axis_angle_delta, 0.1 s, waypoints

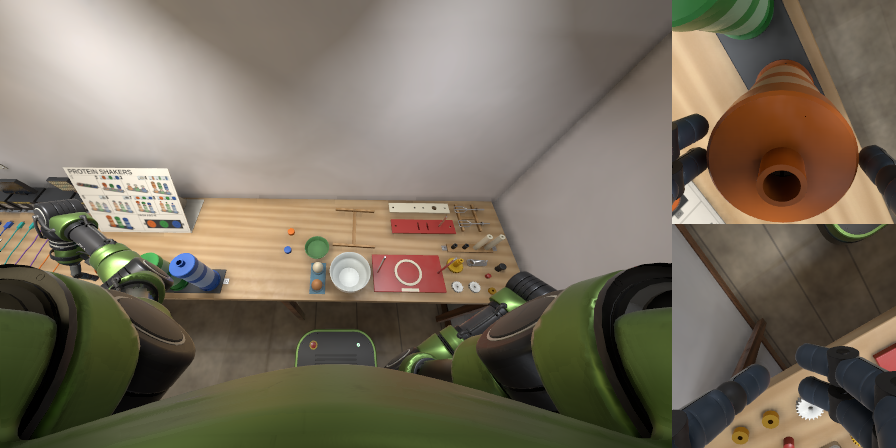R 193 -518 166, 1 0 -100, 48 88 0, 16, tips 0 -17 145, 12 16 147, -12 16 147. L 369 771 196, 1 -1 -100, -84 55 -1, 92, tips 0 56 145, 12 -54 146, -12 -54 147. Base. Camera 100 2 924, 50 0 -86, 0 -100 0

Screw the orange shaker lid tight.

right position: 0.0 -0.1 -0.1; rotation: 0.50 0.83 0.24 0.4; thumb: 0.0 -0.1 0.1; index: 0.0 0.0 0.0; middle: 0.0 0.1 0.0
left position: -0.1 0.0 0.1; rotation: 0.00 0.02 1.00 36.9; gripper: 9.1; thumb: 0.0 -0.3 0.0; index: 0.0 0.2 0.0; middle: 0.0 0.1 -0.1
base: 0.0 -0.1 0.0
